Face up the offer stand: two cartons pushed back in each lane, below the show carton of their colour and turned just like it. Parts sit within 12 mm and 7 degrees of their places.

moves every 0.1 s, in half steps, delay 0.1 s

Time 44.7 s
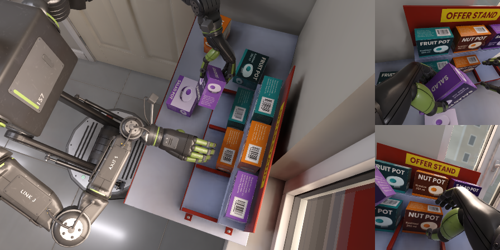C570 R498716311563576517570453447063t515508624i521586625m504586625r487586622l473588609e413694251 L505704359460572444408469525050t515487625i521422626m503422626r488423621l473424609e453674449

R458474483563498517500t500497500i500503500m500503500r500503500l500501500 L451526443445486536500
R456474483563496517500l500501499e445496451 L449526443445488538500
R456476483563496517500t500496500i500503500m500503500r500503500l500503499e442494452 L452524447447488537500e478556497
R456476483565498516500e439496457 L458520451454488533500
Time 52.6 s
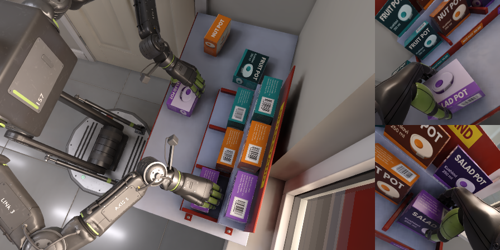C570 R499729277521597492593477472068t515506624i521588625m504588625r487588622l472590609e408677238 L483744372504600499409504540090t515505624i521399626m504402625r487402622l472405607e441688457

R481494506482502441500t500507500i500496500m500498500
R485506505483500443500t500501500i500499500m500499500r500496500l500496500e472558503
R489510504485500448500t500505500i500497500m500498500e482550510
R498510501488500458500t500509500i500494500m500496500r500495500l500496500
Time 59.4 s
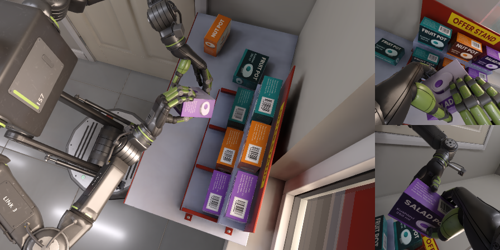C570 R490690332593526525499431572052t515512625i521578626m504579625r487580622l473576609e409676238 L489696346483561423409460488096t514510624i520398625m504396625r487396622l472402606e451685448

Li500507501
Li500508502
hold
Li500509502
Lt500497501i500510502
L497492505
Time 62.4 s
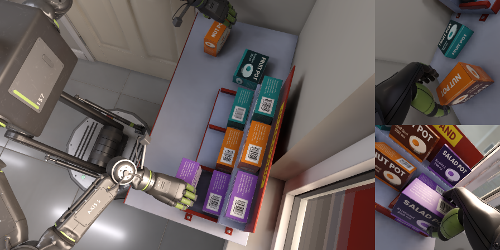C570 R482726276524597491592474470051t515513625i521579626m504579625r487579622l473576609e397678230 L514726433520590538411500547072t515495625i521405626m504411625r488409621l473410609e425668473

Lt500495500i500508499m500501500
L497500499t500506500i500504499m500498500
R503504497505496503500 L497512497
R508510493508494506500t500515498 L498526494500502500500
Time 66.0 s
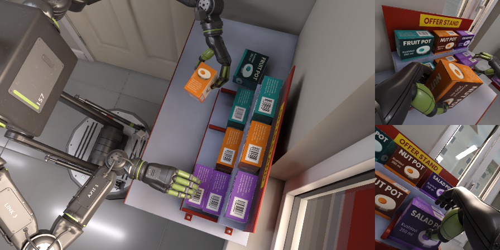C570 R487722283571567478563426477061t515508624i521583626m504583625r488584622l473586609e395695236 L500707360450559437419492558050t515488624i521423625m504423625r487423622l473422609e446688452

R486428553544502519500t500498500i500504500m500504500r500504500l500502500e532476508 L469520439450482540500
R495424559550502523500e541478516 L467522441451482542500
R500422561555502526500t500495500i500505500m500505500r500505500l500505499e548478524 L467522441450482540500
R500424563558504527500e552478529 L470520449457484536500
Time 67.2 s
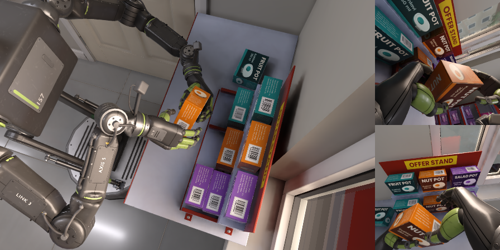C570 R486693320538577551577504436077t515501624i521593626m503593625r488594621l473594607e416690251 L490712337456481412414481547051t514489624i521423625m504423625r487423621l473423609e431718439

hold
hold
hold
R501512510502500499500t500504500i499499500m501499500r500498500l500499500
R506524523t500509501i499497500m501498500
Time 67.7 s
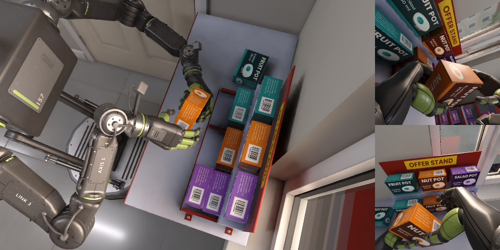C570 R486693319539577551577504436077t515501624i521593626m503593625r488594621l473594607e416690251 L490712337456481412414481547050t514489624i521423625m504423625r487423621l473423609e431718439

R510530535t500503500i500499500m500499500l500499500e512512523
R512530540t500499500i500499500m500499500
R511528539
R509522533t500505500i500495500m500494500r500494500l500491502
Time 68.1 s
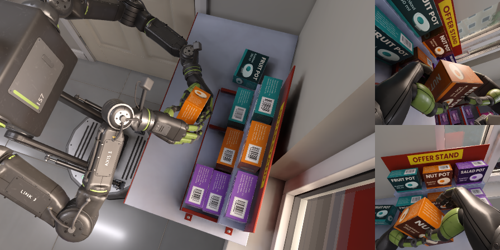C570 R488699326539577551577504436071t515505625i521591626m504592625r488592621l473593607e418693256 L490712337456481412414481547050t514489624i521423625m504423625r487423621l473423609e431718439

R506514523t500511500i500489500m500488500r500487500l500490502
R503508514t500511500i500489500m500488500l500491501 Lt502484498m500505499
Rt500505500i500489500m500489500r500490500l500494500
R498500501t500502500i500502500m500502500r500499500l500499500
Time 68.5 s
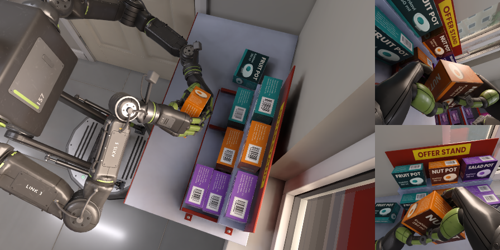C570 R490703332539577551577504436056t515510625i521582626m504581625r488581621l473585609e420695261 L490712337456481412414481547050t515488624i521423625m504423625r487423622l473423609e431718439

Rt501508500i500502500m500503500r500499500l500498500
Rt501515499i500499500m500502500
Rr500498500
Rt500516498i500493499m500495499l500497501
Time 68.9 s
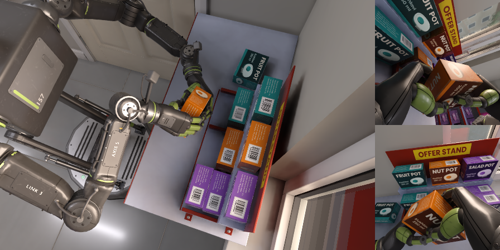C570 R490703332539577552577504436055t515511625i521581626m504582625r487581622l472584609e420695261 L490712337456481412414481547050t516488624i521423625m504423625r487423622l473423609e431718439

Ri500493499m500495499l500496501
hold
Rl501498500 Lt500489499i500506499m500504499
Ri500495500 Lt500496500i500502500m500501500r500501500
Rt500516498 Lt500501500i500499500m500499500r500499500l500499500
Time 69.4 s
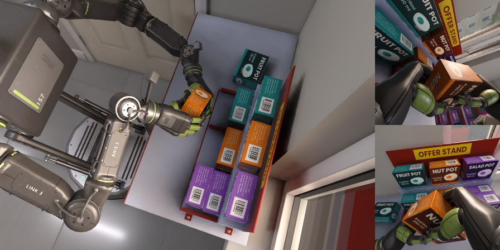C570 R490703332538577552577504437052t515512624i521579625m504580625r487581622l472583609e420695261 L490712337456481412414481547050t516488624i521422625m504423625r487423622l473423609e431718439

Lt500503500i500497500m500497500r500497500l500497500
Lt500505500i500495500m500495500r500494500l501496500
Lt500512500i500486500m500485500r500485500l500484498
Lt500508500m500488500r500487500
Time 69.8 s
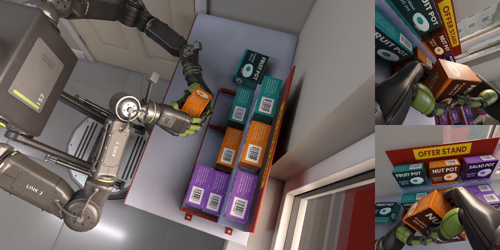C570 R490704332538577551577504436052t516513624i521580626m504580625r487581622l473583609e420695261 L490712337456481412414481547057t516491624i521419625m504420625r487420622l473420609e431718439

Li500492500r500492500
Li500499500
hold
L498498501
L500504506t499499500
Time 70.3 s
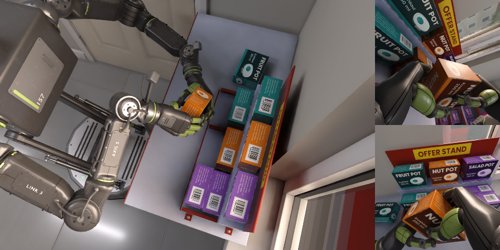C570 R491704332539577551577504436052t516513624i521580626m504580625r487581622l473583609e420695261 L490712337456481412414481547076t516499624i521408626m504408625r487408622l473406607e431718439

L503512516
Ri500494499r500497500l500498501 L510522530e495500504
L515532545t500501500i500499500m500499500r500498500l500499500e496498506
R497502497494498500500 L522534558505500496500
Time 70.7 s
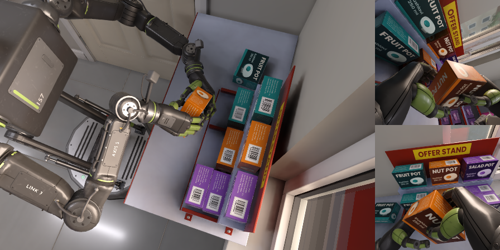C570 R490704332539576551577504436052t516513624i521580625m504580625r487580622l473583609e420695261 L492716342456481412414481547075t515498624i521408626m504408625r487408622l473406607e430718439

R498506494486496503500l500499500 L525528568514500491500t500506500i500494500m500495500r500494500l500497499
R501512489472492505500 L530508574530502481500t500506500i500494500m500494500r500494500l500496498
R500520487458488508500 L537488578543504473500
R501526485447486512500e528458514 L545478576552504466500t500507500i500494500m500493500r501493500l499494497
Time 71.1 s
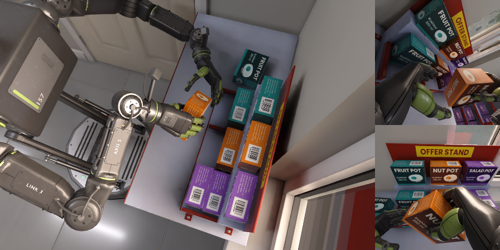C570 R491707330534585540580496440052t516513624i521580625m504580625r487580622l472583609e421693261 L498721358455500411412483545087t515504624i521402626m504403625r487402622l473403606e431713445

R502532482441484514500e530454519 L550478574557504462500
R504536482439482512500e528460526 L562482570559504461500t500506499i500494499m500493500r500494500l499494497
R507538483439484512500e525468531 L571492567559504463500l500496498
R514542485447486512500e523478537 L580502562559504463500
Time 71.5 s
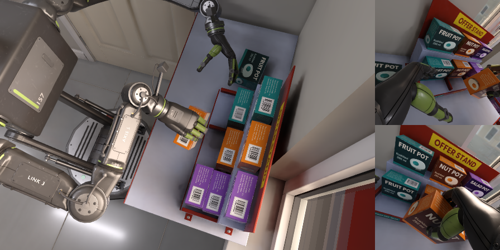C570 R492715326523597502587481456052t516513624i521580625m504580625r487580622l472583609e427684265 L511720375459549423409490541096t515511623i521395625m504395626r488395622l472397603e439696454

R522544484456488508500t498515498 L587506557559504461500r500499500
R525540485468492507500 L590510554559504461500
R520532489480494505500 L589514552560504460500
R509516497 L579522545560502460500
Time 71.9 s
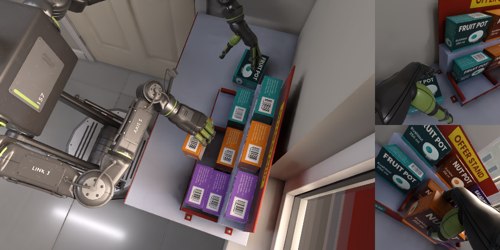C570 R497725322517595474592475469052t516513624i521580625m504580625r487580622l472583609e430681272 L532724390477586455409497540096t515512623i521394624m504394626r487393622l472396602e449688449

R499502498 L565532535557502462500
L541540520548504467500
L519540506538504474500
L503526497520502485500
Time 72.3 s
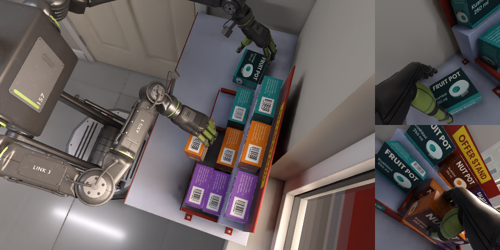C570 R498726321517595472592475471052t516513624i521580625m504580625r487580622l472583609e431682273 L546733399501600493409504542096t515512623i521394624m504394626r487393622l472396602e454685443

hold
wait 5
L497496499
hold
hold
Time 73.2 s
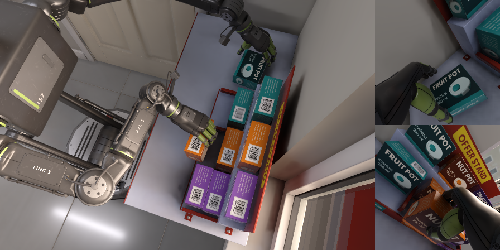C570 R498726321517595473592475471052t516513624i521580625m504580625r487580622l472583609e431682273 L546735399505600498410505543096t515512623i521394624m504394626r487393622l472396602e454686443

hold
Rt497515498m500497500r501497499
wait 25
Rt499515498i500495500r500498500l501500500
L497498499
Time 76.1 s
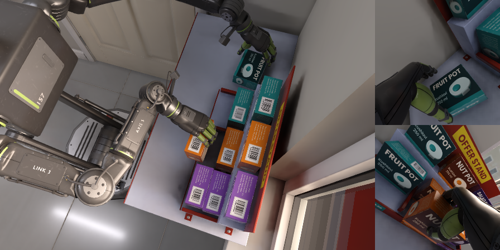C570 R498726321517595473592475471052t515513624i521580625m504580625r488580621l472583609e431682273 L546735399505600498410505543096t515512623i521394624m504394626r487393622l472396602e454686443

R501502497499498503500t499516498i500494500 L497512499
R508508497496496506500 L497530499501498502500t500496501i500504501m500502500r500502500l500502501
R509516497496494506500 L497536499t500491501i500508501m500512500r500512500l500508504
R508522497499496504500 L497532499l500505503
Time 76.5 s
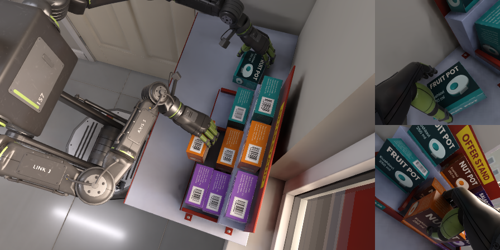C570 R499728321515595471593477473052t515513624i521580625m504580625r488581621l473584609e431682274 L546740399504600498409504542096t515510624i521397625m504395625r487394622l472398603e454688442

R503524497 L496520499t500496501i500505500m500504500l500504502
R501522497500500500500 Lt501493502i500502501m500498500r500499500
R501514497 Lt501486503i500504502m500499500r501500500
R499506498t499515498 Lt501479503i500508502m500502500r500501500
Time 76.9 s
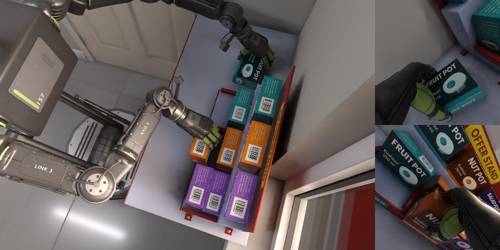C570 R500734320514595471594479474052t515513624i521580625m504580625r488581621l473584609e430684275 L547743399504600498409505542093t515508624i521400625m504400625r487401622l473404606e454690440

R497502499t500507500i500498500m500499500r500499500 Li499510502m500504500
R497504499t500499500i500501500m500501500r500501500l500501500 Lt500482502i499511502
Rt500497500i500503500m500503500r500503500 Lt500483502r500504501
Rt500496500i500505500m500505500r500505500l500505500
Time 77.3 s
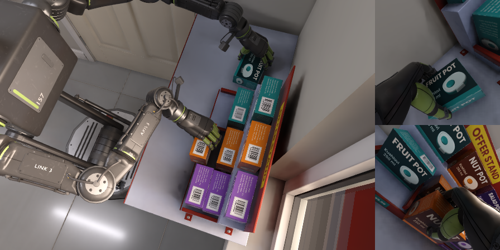C570 R500734320514595471594478474054t515512624i521580626m504581625r488581622l473584609e430685275 L546743399504600498409505542090t515505625i521399625m504400625r487400621l473404607e454690440

Rt500492500i500508500m500508500r500508500l500508499 L497500499m500504501
Rt500494500i500508500m500506500r500506500l500504500
Ri500504500
R497496499499500498500t500499500l500499500
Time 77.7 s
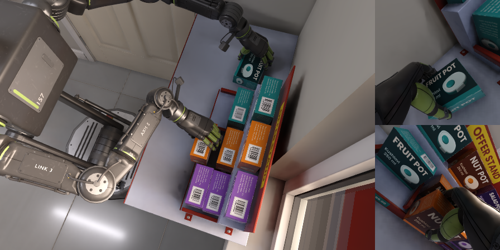C570 R500735320514595471594479474069t515505625i521589626m504588625r487589622l473591608e430685275 L546743399504600498409505542090t515505625i521400625m504400626r487400622l473404607e454690440

R496484499500498487500i500499500e501490491
R491472499500496475500i500501500r500498500e495496480
R484468495500496458500t500506500i500499500m500499500e488506470
R478472493500494443500t501511500i500496500m500497500r500495500l499503499e483516468 Le504494499
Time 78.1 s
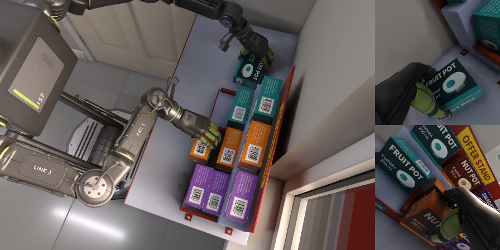C570 R500732321523593471592469476070t515504624i521589626m504589625r487589622l473588610e430684273 L546743399504600498409505542090t515505625i521400625m504400626r487400622l473404607e454690441

R473486490499492435500t501515499i500493500m500496499l499503499e477528470
R474502486500492437500t500503500i500496500m500501500r500496500l499499500e476536479
R489508485500494451500i500501500m500499500r500496500l499497500e482530489 L497494499
R508506485500496468500t499495500i500498500m500496500r500499500l499499499 L497486499
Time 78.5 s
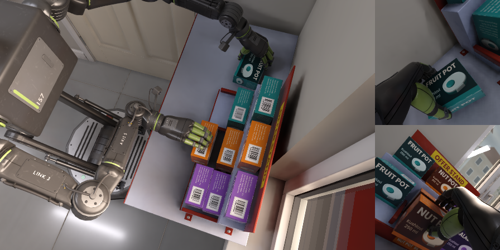C570 R497728318566570474567429480056t516515624i521584626m504587625r488584622l473585610e425690266 L546743399504600498409505542090t515505625i521400625m504400626r487400622l473404607e454689441

R525502485501498485500m500495500l499502499 L495470497
R533500485l499503499 L488452496499500498500t499484502m501504500r501503501
R524496490 L473432490498502494500
R509492495 L459418486496504493500
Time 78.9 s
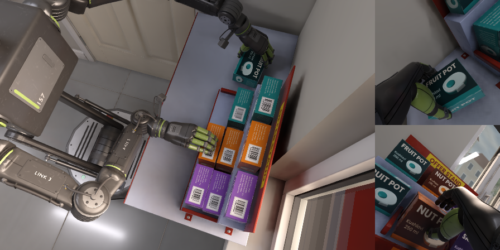C570 R503729315573563475560422481057t515511624i521582626m504582625r487583622l473582611e424692266 L545736398505600498410505542090t515505625i521400625m504400626r487400622l473404607e454687443

R488480502501500502500 L443406481495506491500i500510502r500502500
R473466507504502505500t500499500i500501500m500501500r500501500l499505498e504484492 L431400477494508489500
R472456510513506513500t500499500e506478492 L425398473492510490500
R481450506522508522500t500498500i500503500m500503500r500503500l500506498e506476492 L426402468490510489500
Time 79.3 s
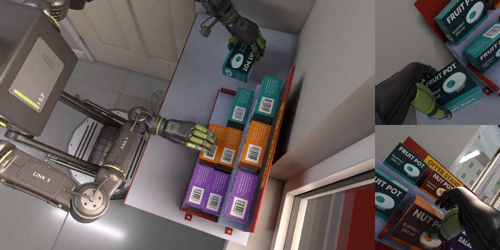C570 R500724316571566476562425478058t515510624i521583626m504583625r487583622l473582611e424690265 L532716394512599494413514546090t514505625i521400625m504400626r488400622l473404607e447681454

R501446502532510531500e506476492 L430412462489510487500
R516444499541514539500t500497500i500504500m500504500r500504500e509470497 L434428455490512484500
R526444495545516544500l499505499e514468504 L441446444489514480500
R530444494547514545500t500496500i500504500m500504500r500504500l499507498e516468509 L445464436487516479500
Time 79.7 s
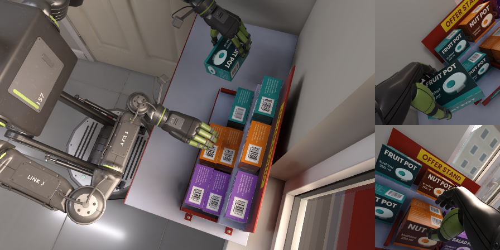C570 R501713317550586491575452455063t515508624i521586626m504586625r487587622l474584611e426684263 L518699385523596486419527552090t514505624i521400625m504400626r488400622l473404607e441675462

R530444494547514545500l499507498e518466517 L449482424484520478500
R528444495547516545500t500496500i500504500m500504500r500504500l499507498 L454498414483522474500
R526446495547516545500 L459518404481522470500
R526450495547514545500t500496500i500503500m500503500r500503500l499504499 L464532400481522468500t501484502m500504500r500504501
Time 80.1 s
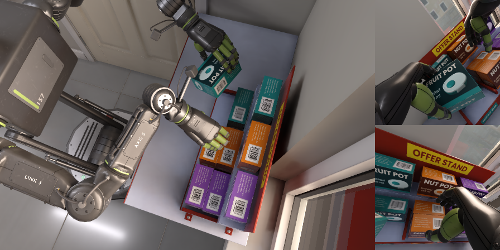C570 R506703318522596516578493438070t515505624i521590626m504589625r487590622l473591609e429677266 L509697370536589473432545558090t514505624i521400625m504400626r488400622l473404607e440678462

R517464501545514544500 L469534409482520472500
R509478508544514542500m500502500l500502499 L476532424486518477500
R497498516537512534500i500501500 L484522446490512484500e500548470
R489510518525510525500 L489512468494506489500e500528481
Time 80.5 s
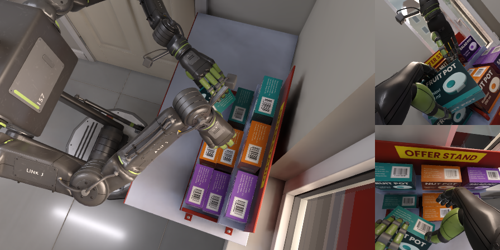C570 R509694320491585552564545437077t515501624i521592626m504593625r487593622l472594607e434670275 L504704348548575455454566560090t515505624i521400625m504400626r488400622l473404607e440694454

R489510510513506514500 L493504485498504494500
hold
hold
hold
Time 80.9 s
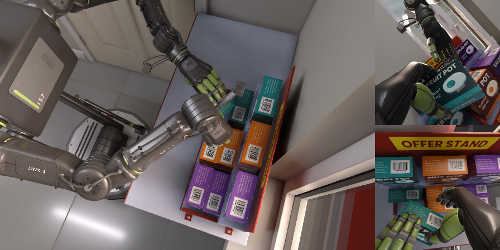C570 R508696323485579560557556440077t514501624i521593626m504593625r487593622l472595607e435670278 L503705345549573452458568560090t515505624i521400625m504400626r488400622l473404607e440697452

R497498499
R498500501t501501500i500501500r500499500l500499501
R494512506501498497500t501506501i500499500m500498500
R487528513t500502500i500498500
R480536522t500505500i500499500r500499500
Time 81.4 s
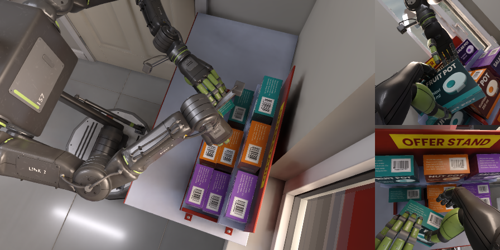C570 R507698324485579560558556441074t515503625i521593626m504592625r487592622l472593608e434671278 L503705345549573452458568560090t515505624i521400625m504400626r488400622l473404607e440697452

R476536529t500498500i500499500
R474532530502500499500t500498500
R477524527t500505500i500496500m500494500r500494500l500495501
R484516516t500511500i500489500m500488500r500488500l500488501
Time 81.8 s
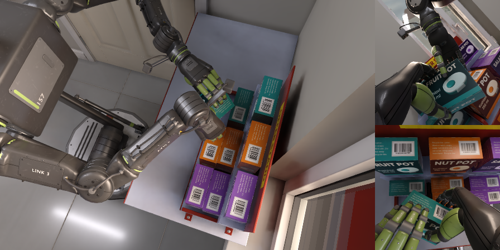C570 R503706330485579560558556441073t515503625i521592626m504591625r487592622l473592608e433679278 L503705345549573452458568560090t515505624i521400625m504400626r488400622l473404607e440697452

R489510510t500511500m500488500r500488500
Rt500498500i500490500m500489500r500489500l500503499
Ri500496500m500495500r500495500e502494499
Rt500503500i500500499m501500500r500499500l500501500
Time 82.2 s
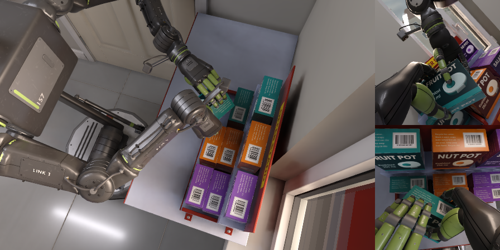C570 R501709332485578560558556441056t515508625i521580626m504579625r487579622l472586609e432682278 L503705345549573452458568560090t514506624i521400626m504400625r487401622l473404607e440697452

Rt500512499i500499499m500501499r500499500l500499500
Rt501517499i500496499m500499499r500498500
Ri500494500m500496499l500501500
R497498499t501515499i500492500m500493499r500496499
hold
Lt501488502i500507501m500502500r500502500
